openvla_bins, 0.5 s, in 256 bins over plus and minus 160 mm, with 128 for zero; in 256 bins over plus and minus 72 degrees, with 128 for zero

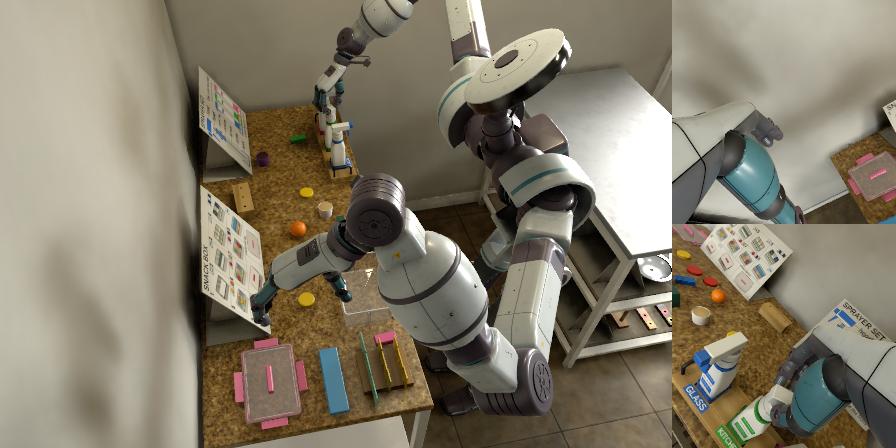R -22 -442 2024, 3 68 73, -83 42 -36, 22, tips 22 35 153, 33 77 154, 9 78 155. L -54 135 921, 3 68 73, 98 -17 12, 119, tips 21 14 152, 30 -130 154, 6 -130 154. Base. Camera 1398, -3 -68 -73

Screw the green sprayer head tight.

128 128 128 128 128 128 82 128 124 128 128 133 128 128 133 127 128 128 128 128 128 128 255 128 128 128 128 128 128 128 128 128 128 128 128
